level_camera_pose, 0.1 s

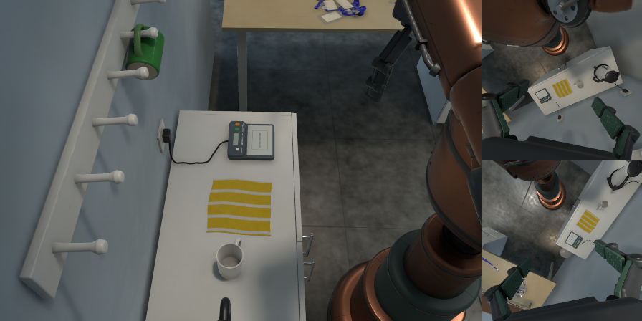R 242 455 895, 0 100 0, -73 0 -68, 138. L 253 497 532, 0 100 7, -72 4 -69, 138. Camera 2076, -1 81 59, 100 2 0
R560614474500600500427500432138 L563624383500600507428504431138

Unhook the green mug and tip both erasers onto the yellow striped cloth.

L552631395497597524432515428138
